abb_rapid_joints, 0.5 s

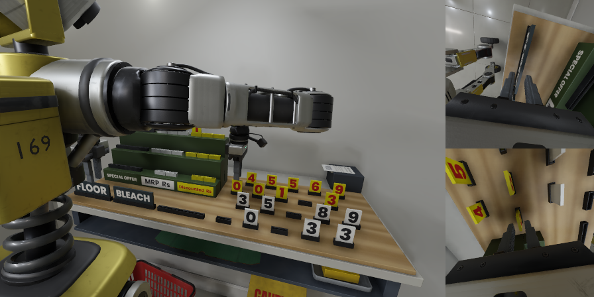R joints 79 65 -91 102 83 -81 137, 427 -327 92, 0 0 -100, -99 17 0, 22. L joints 103 44 -121 127 -96 67 -18, 329 157 93, 0 0 -100, 98 -17 0, 22. Torso joints 481. Base. Camera -298 -344 399, 96 10 -28, 11 -99 2
T_ROB_R: MoveAbsJ [79.2,65.3,-90.6,102.3,83.3,-80.9,137.3], vmax, fine, tool0;
T_ROB_R: g_MoveTo 21.7;
T_ROB_L: MoveAbsJ [102.9,43.8,-120.8,127.4,-96.0,67.3,-17.7], vmax, fine, tool0;
T_ROB_L: g_MoveTo 21.8;
Set_torso [481.5];
Set_base [0.0,0.0,0.0];

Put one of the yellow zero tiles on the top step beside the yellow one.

T_ROB_R: MoveAbsJ [76.2,64.3,-91.5,100.6,81.4,-77.5,137.0], vmax, fine, tool0;
